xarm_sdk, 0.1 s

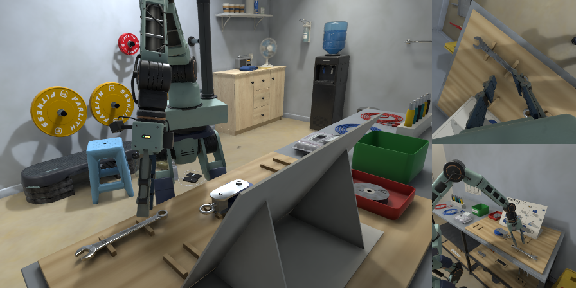R 602 -228 88, 24 -20 -95, -93 23 -28, 44. Base. Camera 1168 -242 424, -89 29 -35, 32 95 -4
arm.set_servo_cartesian([601.9, -228.5, 87.5, -163.5, -7.8, -106.1])
arm.set_gripper_position(274)
base.move(0.0, 0.0, 0.0)

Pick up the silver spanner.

arm.set_servo_cartesian([605.3, -252.7, 78.5, -170.6, -16.4, -85.1])
arm.set_gripper_position(293)
base.move(0.1, -0.1, 0.0)
